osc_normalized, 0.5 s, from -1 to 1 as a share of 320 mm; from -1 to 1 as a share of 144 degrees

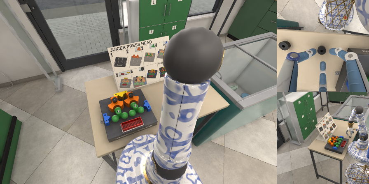R 282 -178 49, 1 1 -100, 43 90 1, 42, tips 0 -29 147, 25 14 147, -25 14 147. Base. Head -21 51. Camera 12 124 693, 59 -22 -78, -35 -94 0

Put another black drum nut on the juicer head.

[-0.005, -0.005, -0.015, 0.000, 0.002, 0.004, 0.41, 0.000, 0.000, 0.000, 0.000, 0.000, 0.000, 0.000, 0.000, 0.000, 0.000, 0.000, 0.000, 0.000, 0.000]
